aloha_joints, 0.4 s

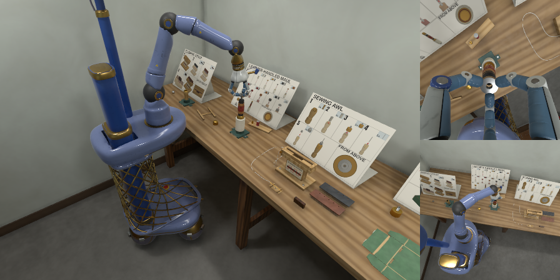R joints -2 17 -40 104 13 54 109, 455 -240 1050, 14 -10 -99, -87 -48 -8, 25, tips 0 -22 132, 16 9 133, -19 10 132. Torso joints 534. Base. Camera -375 -1141 1659, 45 66 -60, 82 -58 -3
[-0.037, 0.294, -0.690, 1.807, 0.232, 0.943, 1.906, 0.18, 0.000, -0.022, 0.132, 0.016, 0.009, 0.133, -0.019, 0.010, 0.132, 0.534, 0.000, 0.000, 0.000]

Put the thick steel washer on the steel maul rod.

[-0.025, 0.318, -0.677, 1.850, 0.259, 0.878, 1.883, 0.07, 0.000, -0.018, 0.129, 0.009, 0.007, 0.128, -0.012, 0.006, 0.128, 0.534, 0.000, 0.000, 0.000]
